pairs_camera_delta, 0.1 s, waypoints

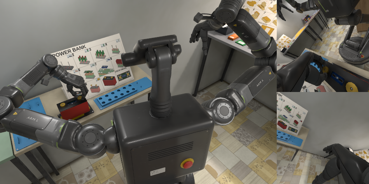R 273 -210 846, 2 74 67, -27 -65 72, 96, tips 15 -12 123, 21 106 124, 4 106 125, -13 107 122, -28 104 102. L -302 23 956, 3 73 68, -100 1 3, 13, tips 13 -32 123, 26 -63 125, 7 -58 124, -10 -43 56, -22 -42 51. Base. Camera 761, -2 -74 -67

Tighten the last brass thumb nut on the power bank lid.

R: position x=+0 y=+0 z=+0 rotation rx=+0.0 ry=+0.1 rz=+0.0 | L: position x=-1 y=+2 z=-1 rotation rx=-0.1 ry=+1.6 rz=+1.4 grip=-13 thumb thumb_x=+4 thumb_y=-28 thumb_z=-10 index index_x=-4 index_y=+16 index_z=-5 middle middle_x=-1 middle_y=+9 middle_z=-4 ring ring_x=+0 ring_y=+1 ring_z=+0 little little_x=+0 little_y=+0 little_z=+0 | base forward=+0 left=-1 turn_left=+0.0
